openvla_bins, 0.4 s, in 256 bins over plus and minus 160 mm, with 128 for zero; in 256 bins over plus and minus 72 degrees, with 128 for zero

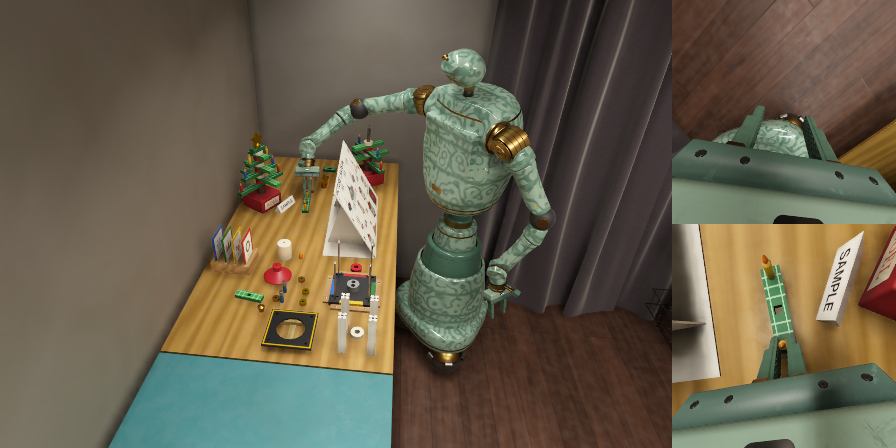R -132 -143 2230, -2 99 13, -100 -3 2, 10. L 679 372 2047, 13 89 43, -87 31 -38, 54. Base. Camera 1954, 0 -83 -56

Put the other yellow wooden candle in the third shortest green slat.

127 123 125 128 128 129 54 128 128 128 128 128 128 125 128 128 128
